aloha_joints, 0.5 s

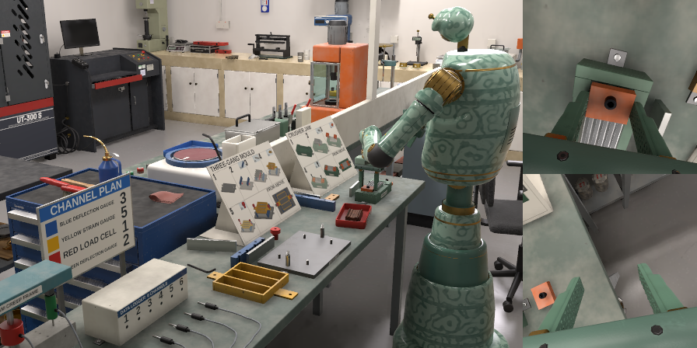R joints 38 78 -77 136 46 -78 -72, 326 -335 944, 42 -9 -90, -22 -98 0, 66. L joints 38 19 -68 98 77 -116 15, 352 60 862, 0 0 -100, 100 0 0, 50. Torso joints 436. Base. Camera -482 2400 1669, 47 -83 -29, -87 -49 -1
[0.658, 0.333, -1.192, 1.715, 1.350, -2.017, 0.266, 0.45, 0.671, 1.369, -1.350, 2.371, 0.808, -1.358, -1.257, 0.60, 0.436, 0.000, 0.000, 0.000]

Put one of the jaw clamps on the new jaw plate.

[0.649, 0.328, -1.195, 1.695, 1.325, -1.991, 0.244, 0.36, 0.670, 1.370, -1.350, 2.370, 0.807, -1.356, -1.258, 0.60, 0.436, 0.000, 0.000, 0.000]
